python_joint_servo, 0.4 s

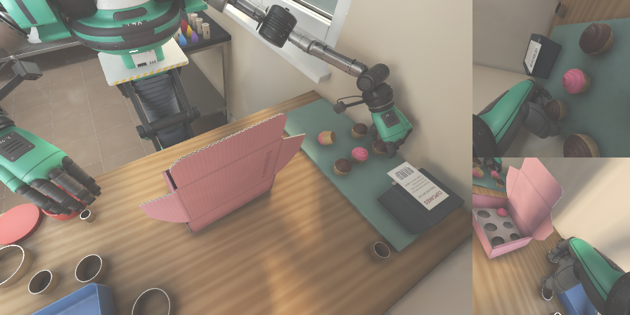R joints 42 60 -26 115 69 -69 6, 508 -222 1050, 11 6 -99, 84 53 13, 40, tips 15 19 124, 21 74 126, 4 74 125, -13 75 122, -28 77 109. L joints 56 42 -33 45 46 -46 -30, 660 530 886, 9 41 -91, -97 23 1, 37, tips 15 -11 124, 15 -83 125, 6 -43 73, -10 -40 66, -22 -39 59. Torso joints 294. Base. Camera 807 -61 1397, -52 28 -81, 48 88 0
right.servo_j([0.741, 1.055, -0.461, 2.013, 1.213, -1.202, 0.107])
right.gripper.move(0.040)
right.move_thumb(0.015, 0.019, 0.124)
right.move_index(0.021, 0.074, 0.126)
right.move_middle(0.004, 0.074, 0.125)
right.move_ring(-0.013, 0.075, 0.122)
right.move_little(-0.028, 0.077, 0.109)
left.servo_j([0.985, 0.732, -0.584, 0.783, 0.800, -0.806, -0.525])
left.gripper.move(0.037)
left.move_thumb(0.015, -0.011, 0.124)
left.move_index(0.015, -0.083, 0.125)
left.move_middle(0.006, -0.043, 0.073)
left.move_ring(-0.010, -0.040, 0.066)
left.move_little(-0.022, -0.039, 0.059)
torso.move(0.294)
base.move(0.000, 0.000, 0.000)

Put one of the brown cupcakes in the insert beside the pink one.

right.servo_j([0.742, 1.054, -0.461, 2.013, 1.212, -1.202, 0.107])
right.move_thumb(0.015, 0.020, 0.124)
right.move_index(0.021, 0.073, 0.125)
left.servo_j([0.981, 0.735, -0.583, 0.789, 0.800, -0.808, -0.522])
left.gripper.move(0.022)
left.move_thumb(0.015, -0.019, 0.124)
left.move_index(0.015, -0.074, 0.125)
left.move_little(-0.021, -0.039, 0.059)
